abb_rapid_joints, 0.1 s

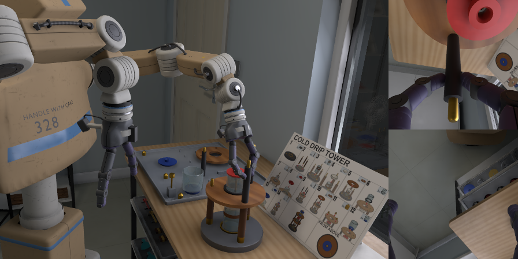R joints 125 22 -102 104 -84 31 80, 366 -184 319, 0 0 -100, 0 100 0, 126, tips 0 -74 146, 0 74 147. L joints 103 7 -106 47 -62 16 10, 603 121 248, 33 -26 -90, 59 81 -2, 13, tips 0 15 145, 0 -15 146. Torso joints 572. Base. Camera 694 -810 687, -25 91 -33, 96 27 5
T_ROB_R: MoveAbsJ [125.2,22.4,-102.1,104.2,-83.9,31.2,80.1], vmax, fine, tool0;
T_ROB_R: g_MoveTo 126.1;
T_ROB_R: Set_thumb [0.0,-74.4,146.1];
T_ROB_R: Set_index [0.0,73.7,146.7];
T_ROB_L: MoveAbsJ [102.7,6.9,-105.5,46.8,-61.7,16.3,10.5], vmax, fine, tool0;
T_ROB_L: g_MoveTo 13.2;
T_ROB_L: Set_thumb [0.0,15.2,144.9];
T_ROB_L: Set_index [0.0,-14.6,146.1];
Set_torso [572.2];
Set_base [0.0,0.0,0.0];

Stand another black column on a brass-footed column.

T_ROB_R: Set_index [0.0,73.6,146.8];
T_ROB_L: MoveAbsJ [102.8,7.0,-105.4,46.9,-61.8,16.3,10.5], vmax, fine, tool0;
T_ROB_L: g_MoveTo 15.7;
T_ROB_L: Set_thumb [0.0,17.2,144.9];
T_ROB_L: Set_index [0.0,-16.6,146.1];
